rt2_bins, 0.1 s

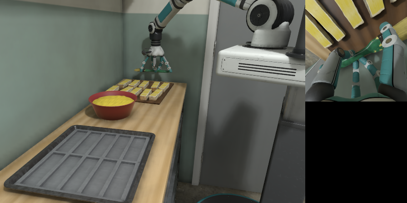R 679 -292 915, -2 -4 -100, 35 -94 3, 18, tips 0 -17 147, 89 -29 145, 10 13 146, -11 14 147, -96 -31 142. Base. Camera -24 902 1205, 49 -80 -34, -85 -52 2

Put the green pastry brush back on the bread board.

0 126 128 127 130 127 126 250 128 128 128 128 128 128 128 128 128 128 128 128 128 128 128 128 128 128
